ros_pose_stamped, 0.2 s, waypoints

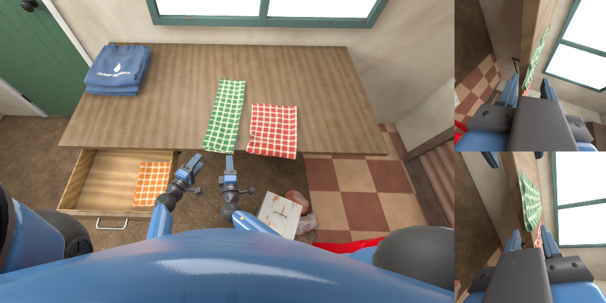R 462 9 817, 98 6 -18, 18 -1 98, 43. L 459 140 822, 88 -43 -20, 21 -1 98, 47. Base. Camera 95 3 1595, 47 2 -88, 4 -100 0
right_pose: {position: {x: 0.4624, y: 0.0091, z: 0.8168}, orientation: {x: 0.530, y: 0.554, z: 0.473, w: 0.434}}
right_gripper: {position: 0.0429}
left_pose: {position: {x: 0.4589, y: 0.1398, z: 0.8220}, orientation: {x: 0.639, y: 0.437, z: 0.315, w: 0.549}}
left_gripper: {position: 0.0474}
base: {forward: 0.0000, left: 0.0000, turn_left: 0.000}

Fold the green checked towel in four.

right_pose: {position: {x: 0.4656, y: 0.0096, z: 0.8156}, orientation: {x: 0.530, y: 0.555, z: 0.472, w: 0.434}}
left_pose: {position: {x: 0.4623, y: 0.1362, z: 0.8211}, orientation: {x: 0.640, y: 0.437, z: 0.314, w: 0.549}}
